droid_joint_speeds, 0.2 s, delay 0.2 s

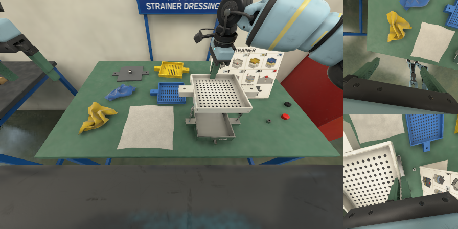R joints 120 29 -93 78 -81 94 -41, 565 -172 276, -1 0 -100, 100 0 -1, 6. L joints 0 128 26 104 125 -84 27, 422 386 376, 0 0 -100, 0 -100 0, 110. Torso joints 464. Base. Head 0 54. Camera 149 0 572, 58 0 -81, 0 -100 0

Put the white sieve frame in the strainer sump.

[-0.17, 0.16, -0.05, 0.06, -0.13, -0.16, -0.11, 1.00, 0.00, 0.00, 0.00, 0.00, 0.00, 0.00, 0.00, 0.00, -0.001, 0.000, 0.000, 0.00, 0.00, 0.00]
